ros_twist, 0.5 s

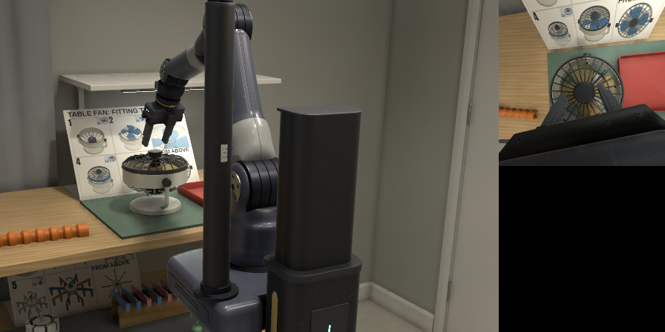R 616 32 1057, 40 12 -91, 27 -96 0, 59. Base. Camera -1064 634 1416, 85 -46 -24, -47 -88 3

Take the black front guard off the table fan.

twist: {linear: {x: -0.001, y: 0.001, z: -0.055}, angular: {x: 0.00, y: 0.00, z: 0.00}}
gripper: {position: 0.059}
cmd_vel: {linear: {x: 0.000, y: 0.000}, angular: {z: 0.000}}
